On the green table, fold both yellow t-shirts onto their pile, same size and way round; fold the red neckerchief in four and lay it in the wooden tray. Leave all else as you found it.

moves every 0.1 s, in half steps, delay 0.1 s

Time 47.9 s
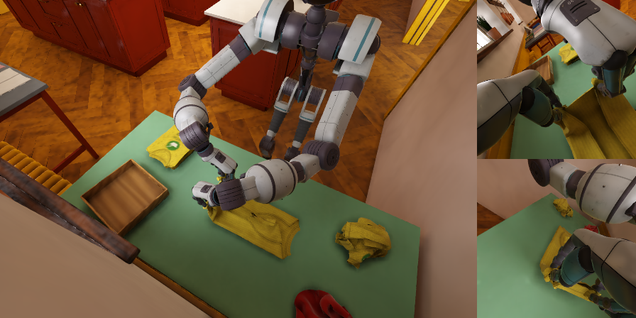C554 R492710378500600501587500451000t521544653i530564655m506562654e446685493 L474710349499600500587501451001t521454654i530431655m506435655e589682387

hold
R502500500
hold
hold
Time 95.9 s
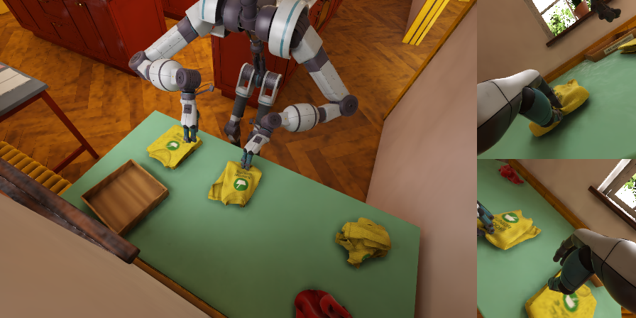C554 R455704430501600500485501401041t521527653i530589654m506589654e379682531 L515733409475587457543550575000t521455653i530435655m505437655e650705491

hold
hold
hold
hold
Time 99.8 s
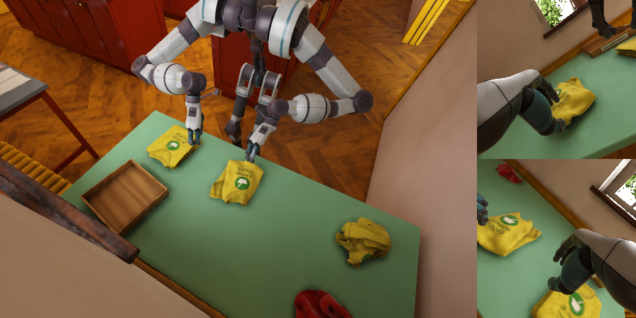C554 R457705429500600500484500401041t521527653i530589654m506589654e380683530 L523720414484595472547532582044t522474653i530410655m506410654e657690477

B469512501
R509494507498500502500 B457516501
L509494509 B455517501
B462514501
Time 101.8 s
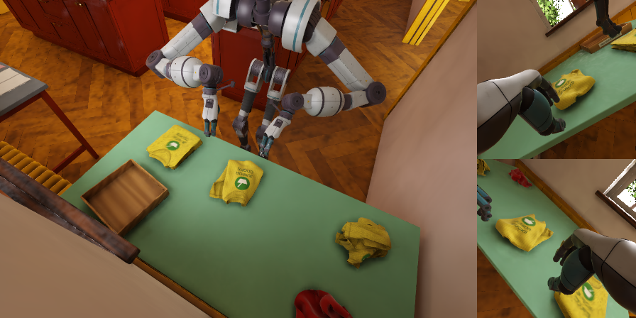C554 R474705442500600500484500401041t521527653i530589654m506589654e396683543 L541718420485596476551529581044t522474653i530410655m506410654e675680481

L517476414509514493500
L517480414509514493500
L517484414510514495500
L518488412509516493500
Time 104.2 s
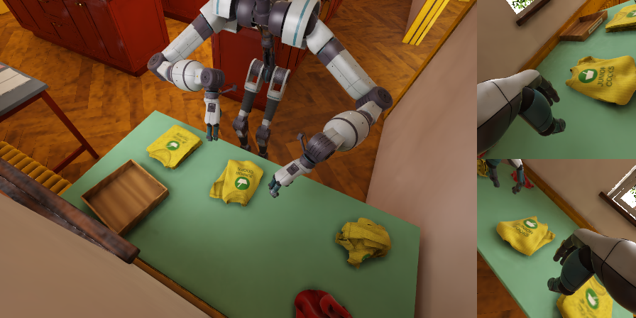C554 R478707435500600500486500401045t521525653i530590655m506591655e401685535 L548712370500600500585500553045t522475653i530409655m506409654e659668452

R530522455498496500500 L469508561500494500500
R530524457498496500500e525506466 L471508559500494500500
R533528461500494500500 L473512557
R533528463 L473512555502496500500
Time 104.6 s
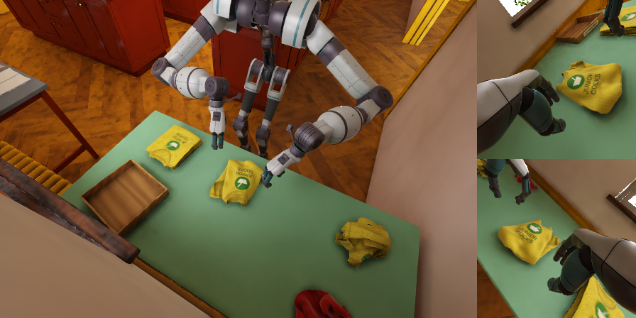C554 R484711426500600500489500401045t521525653i530590655m506591655e406686528 L542714382500600500583500556046t522475653i530409655m506409654e661670454

R535530465498496500500 L474514552
R533534467498498500500 L478520552500496500500
R535538469 L482532550
R534542471 L484540548
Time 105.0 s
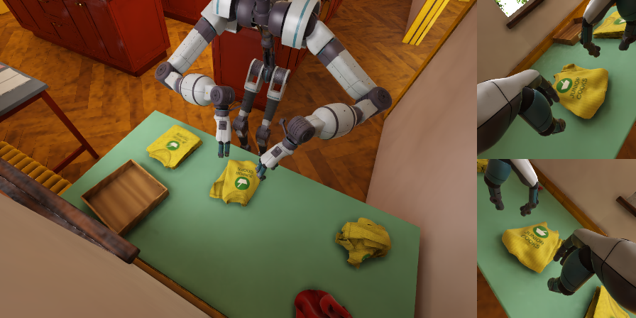C554 R491718419500600501492501400045t521525653i530590655m506591655e413690523 L537717392501600500581500558046t522475653i530409655m506409654e661672456

R528538475 L489540539
R523528482 L492532527
R511516491 L495518514
hold
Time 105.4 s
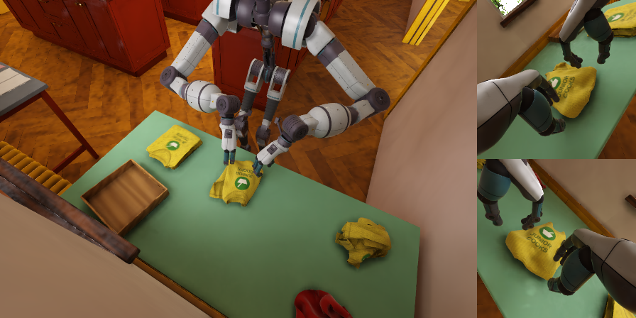C554 R497724415500600500492500400045t521525653i530590655m506591655e418693520 L535724399501600500581500558046t522475653i530409655m506409654e662675459

hold
hold
hold
R502506500e496496502 L500506500500500502500
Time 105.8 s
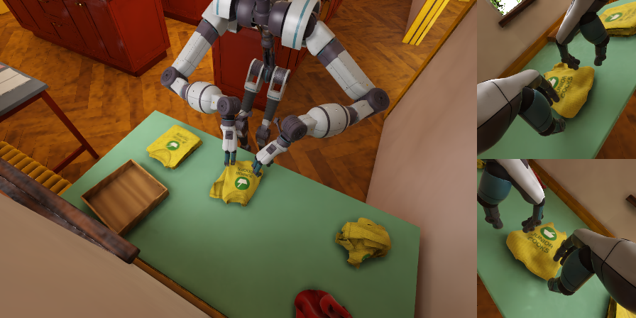C554 R497725415500600500492500400045t521525653i530590655m506591655e418693520 L535725399501600500581500558046t522475653i530409655m506409654e662675459

R502512500496498500500 L498512502498500504500
R502520500494498501500 L494522505496500504500
R504526504492500499500 L493526507497502506500
R502528502492500499500 L491528509497502508500
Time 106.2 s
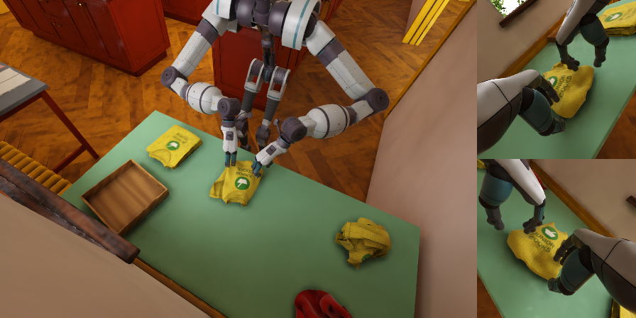C554 R497728415500600497492497400045t521525653i530591655m506591655e417694522 L534728400497600498582503558046t522475653i530409655m506409654e662677460

R502526500492500501500 L495526507495500508500
R502524500494500501500 L494522505
R502516500494500501500 L496518502496500504500
R500510500
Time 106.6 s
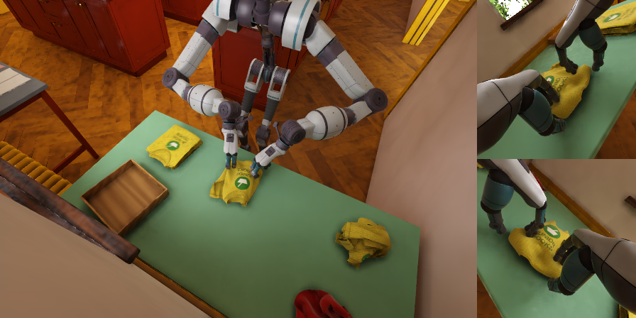C554 R498733414500600492492492401045t521525653i530590655m506591655e418697526 L532733401493600496581508558046t522475653i530409655m506409654e663679463

hold
L500500500
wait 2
L500502500
R500504500 L500504500
R500506500 L500506500
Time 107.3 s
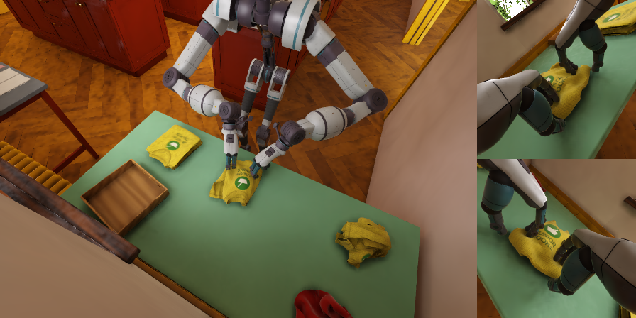C554 R498733414500600491492491401045t521525653i530590655m506591655e418697526 L532733401493600495581509558046t522475653i530409655m506409654e663679463

R500506500 L500506500
R500504498 L498506500
R500506498
R500508500 L500504500
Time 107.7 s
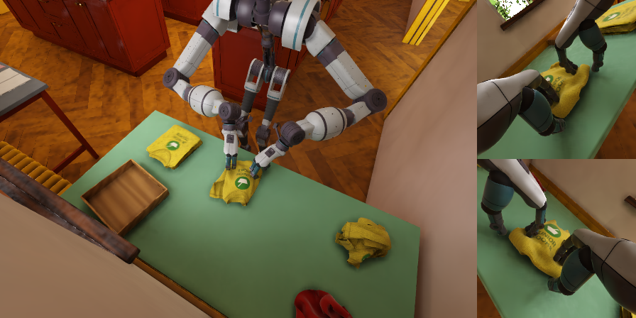C554 R498734414500600492492491401045t521525653i530590655m506591654e418698526 L532734401493600495581509558046t522475653i530409655m506409654e663680464

R500506500 L500504498
R500506500 L500506500
R500506498
hold
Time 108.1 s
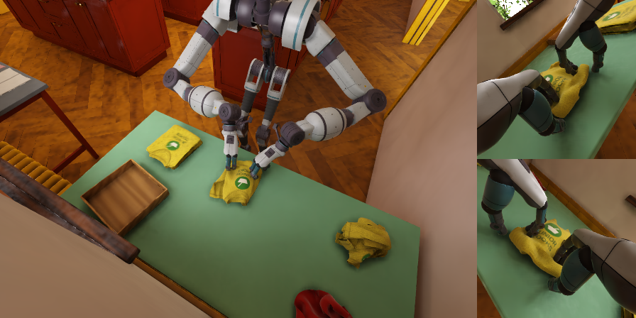C554 R498735414500600491492491401045t521525653i530590654m506590654e419698527 L532735401492600495581509558046t522475653i530409654m506409654e663680464

Ri500501500
R500504500m501501500 L500504498
L500506498i500501500
hold
hold
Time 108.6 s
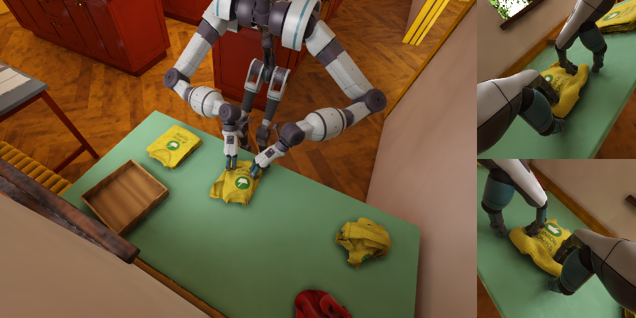C554 R498736414500600491492491401045t521525653i530591655m506591654e419699527 L532735401492600495581509557045t522475653i530410654m506409654e663680464

Rm500501501
hold
Ri500501501m499501501
Li500500501
hold
Rt500501500i500498500m500499500 Lt500498500i500501500m500501500
R500504496t500505500i500494499m500495500 L498504498t500495500i500505499m500505500
R499504492i500493499 L496504496i500507499
R499504492i500494500m500495500 L493504495t500495500i500505500m500505500
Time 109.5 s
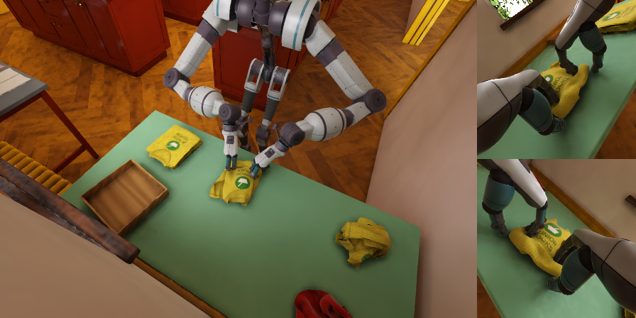C554 R498736414500600491492491401038t521529653i530587654m506587654e419699526 L532735401492600495581509557038t522471653i530413654m506413654e663680464

R497504492t500503500i500495500m500495500 L493504495t500496500i500504500m500505500
R497504494t500503500i500495500m500495500 L494504497t500496500i500504500
R499504492t500503500i500494500m500495500 L494504497t500496500i500504500m500504500
R499504492t500504500i500495500m500495500 L493506495t500496500i500504500m500505500
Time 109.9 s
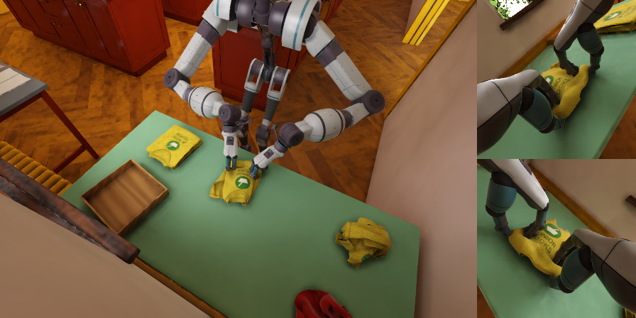C554 R498735412500600491492491401029t522532653i530581655m506582654e419698526 L530735400492600495581509557028t522467653i529418654m506418654e661681463

R499506492t500504500i500494500m500495500 L495506494t500496500i500504500
R497506494t500504500i500494500m500496500 L495506494t500495500i500503500m500504500
R499506494t500504500i500494500m500496500 L496506496t500495500i500503501m500504500
R499506492t500504500i500494499m500496500 L494506497t499495500i500503501m500504501
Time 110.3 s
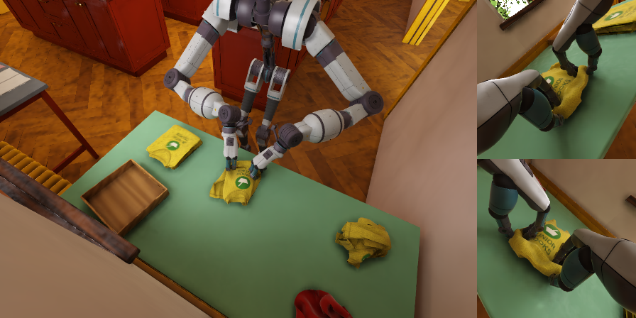C554 R498735411500600491492491401019t522536653i530575655m506577654e420698525 L529735399492600495581509557018t522462654i529424654m506423654e660682463

R499506492t500504500i500493499m500496500 L493506495t499495499i500503500m500504500
R499506492t499504500i500494499m500496500 L493506495t500494500i500505500m500505500
R499506494t499505500i500495500m500496501 L493506495m500506500
R500506496t499506500i500495500m500496501 Lt500495500i500503501
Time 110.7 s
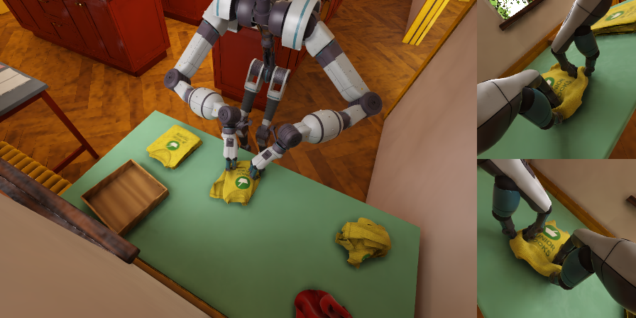C554 R498735410500600491492491401011t521539654i530570655m506571654e420698524 L528735398492600495581509557009t521458654i529429654m506429655e659683462

Rt500506500i500495500m500496501 Lt500493499i500504500m500506499
Rt500507500i500493500m500495500 Lt500496499i501505500m500506499
Rt500503499i500493499m500494499 Li501506500m500506500
Rt501509498i500494498m500497499 Li500501500m500505500
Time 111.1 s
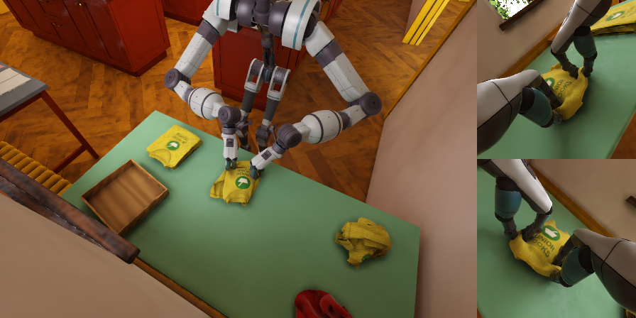C554 R498735409500600491492491401007t521540655i530566656m506568655e420698524 L528735398492600495581509557005t521459654i530432655m506434655e658683462

R500506500t501518495i499489496m500494498 Lm500505500
Rt502527492i499485494m501493497 Lt501486497i499507497m500503498
Rt503528490i499483493m501492496 Lt502479494i499513496m500505497
Lt503473491i499517494m500506496
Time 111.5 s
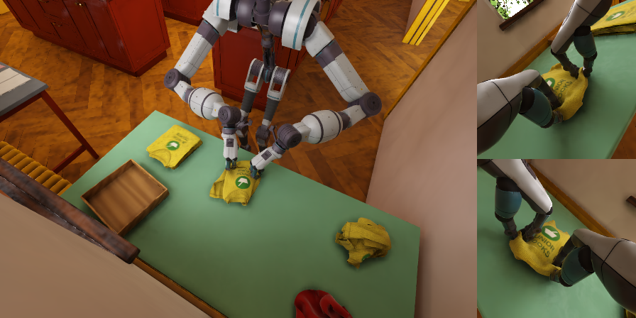C554 R498735409500600491492491401004t521542654i530566656m506567655e420698524 L528735398492600495581509557002t521457654i529433655m506436655e658683462

Li500517494m501507496
Rt502527491 Lt503474491
hold
hold
Lm500507497
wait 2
Lt502473491
R498498500500502500500 L500500500
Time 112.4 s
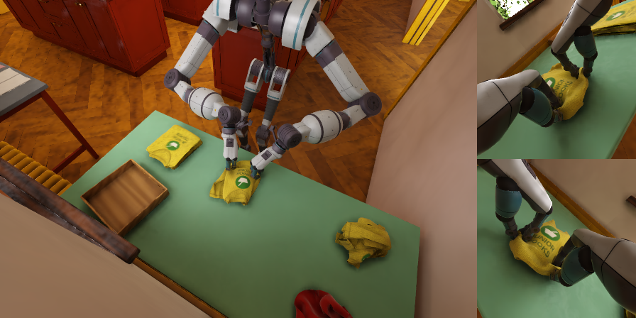C554 R498735409500600491492491401004t522542654i530566655m506567655e420698524 L528735398492600495581509558000t522457654i531435655m506438654e658683462

R498486500498502500500 L502488498500498500500
R496470500496504500500 L501472494498496502500i498517493
R496458502496504500500 L499460490496494504500
R496452502496506500500 L499452490496494504500
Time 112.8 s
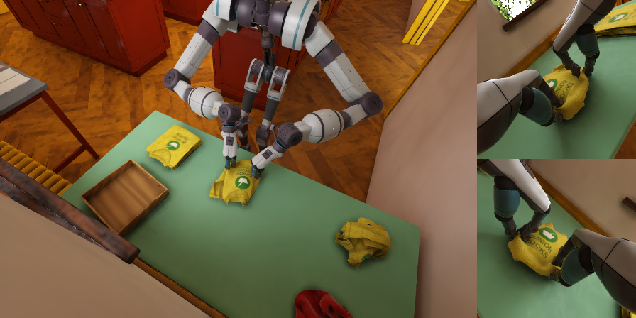C554 R497730409499599489490489401004t522542654i530566655m506567655e420697524 L528730397491599494580511559000t522456654i532435655m506438654e659682461

R496454502494506501500 L499454488498494502500
R496452500494506501500e493486491 L499454486498496502500
R494454499494504503500e491482489 L497454486496496504500
R494454497494504503500e491482489 L495454486496496504500
